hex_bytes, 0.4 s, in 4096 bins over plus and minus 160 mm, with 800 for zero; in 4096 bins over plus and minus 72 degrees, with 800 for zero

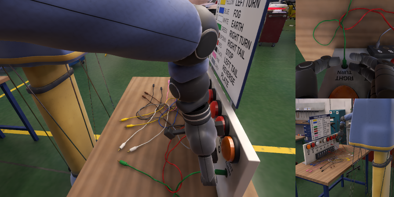R 146 395 263, 27 96 -6, 22 0 97, 22, tips 0 -23 159, 15 21 160, -15 22 160. Base. Camera 538, -3 53 85, 100 6 0

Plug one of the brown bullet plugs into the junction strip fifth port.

8C28AA7B6800800800DBC800800800800800800800800800800800800
